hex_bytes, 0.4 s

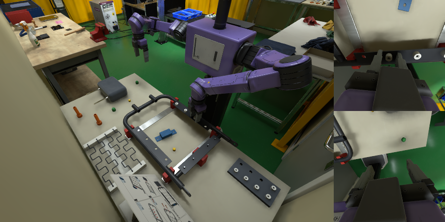R -175 497 965, 0 100 0, -66 0 75, 94. L 145 662 577, 1 100 0, -45 0 90, 40. Base. Camera 750, -1 73 69, 100 2 0

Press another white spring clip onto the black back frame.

8008008008008008000007B86635E87FD7B4800932800800800
